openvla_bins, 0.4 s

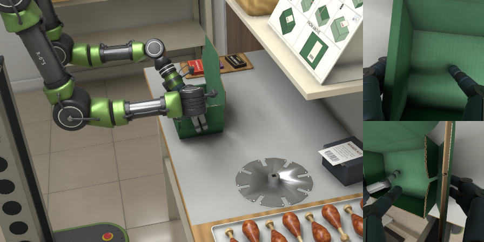R 51 -16 1714, 18 44 88, 30 83 -47, 78, tips 0 -46 146, 12 49 146, -12 48 147. L 30 -66 1910, 48 66 57, 21 55 -81, 80, tips 0 53 145, 12 -43 147, -12 -44 146. Base. Camera 996, -7 -84 -54

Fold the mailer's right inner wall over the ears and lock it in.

135 126 65 109 142 120 154 128 128 128 128 126 129 128 125 128 128 128 128 128 128 128 131 128 128 128 128 128 128 128 128 128 128 128 128
